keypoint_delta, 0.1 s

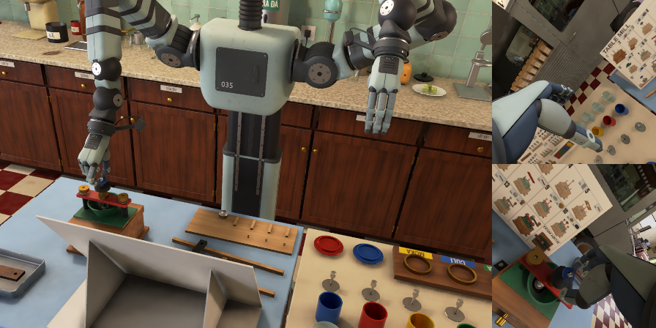R -324 588 884, 0 100 1, -26 1 -97, 10, tips 14 23 91, 15 54 92, 5 38 53, -8 36 47. L 261 330 763, 0 100 0, 25 0 97, 81, tips 13 10 103, 18 -89 104, 3 -89 105, -11 -90 102. Base. Camera 776, 3 51 86, 100 -6 0

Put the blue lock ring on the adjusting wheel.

R501502501497499490502499509t500506497i501494497m500500500r500500500 L500500499500501500500501500 B500500500
